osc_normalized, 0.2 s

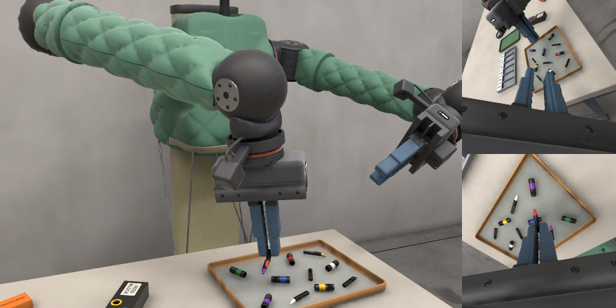R 977 -334 63, -1 15 -99, -59 -80 -12, 4. L 956 -129 133, 8 -90 -42, -65 27 -71, 16. Camera 1434 -595 311, -89 40 -23, 41 91 0

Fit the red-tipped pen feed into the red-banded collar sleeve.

[-0.015, 0.048, 0.034, 0.077, -0.107, 0.607, 0.99, -0.002, 0.001, 0.002, 0.000, 0.000, 0.000, 0.71]
